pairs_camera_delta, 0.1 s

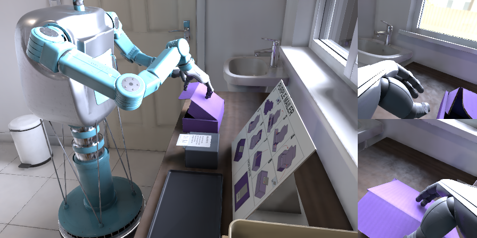R 75 -118 1182, -12 64 76, 95 29 -10, 82, tips 15 -1 124, 21 95 125, 4 96 125. L 83 -167 1350, 53 77 -36, -83 38 -42, 21, tips 15 -29 124, 21 -65 125, 4 -64 125. Base. Camera 586, -4 -89 -46

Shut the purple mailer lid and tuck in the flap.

R: position x=+0 y=+0 z=+0 rotation rx=+0.0 ry=-0.1 rz=+0.2 grip=-1 thumb thumb_x=+0 thumb_y=+0 thumb_z=+0 index index_x=+0 index_y=+0 index_z=+0 middle middle_x=+0 middle_y=-1 middle_z=+0 | L: position x=+24 y=-11 z=-4 rotation rx=+5.6 ry=+10.2 rz=+6.1 grip=-1 thumb thumb_x=+0 thumb_y=+0 thumb_z=+0 index index_x=+0 index_y=+0 index_z=+0 | base forward=+0 left=+0 turn_left=+0.0
